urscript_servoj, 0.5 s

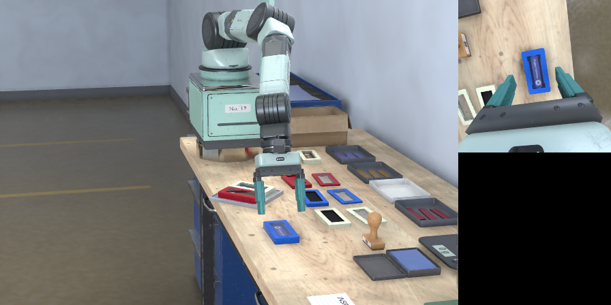R joints -100 77 -28 54 44 36 156, 17 691 62, 0 36 -93, 100 0 0, 81. Camera 457 2253 631, -19 -95 -26, -98 20 0
servoj([-1.7458, 1.3509, -0.4831, 0.9359, 0.7636, 0.6197, 2.7177])
rq_move(35)

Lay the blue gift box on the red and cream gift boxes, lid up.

servoj([-1.7147, 1.4704, -0.4835, 0.7965, 0.7596, 0.6202, 2.7462])
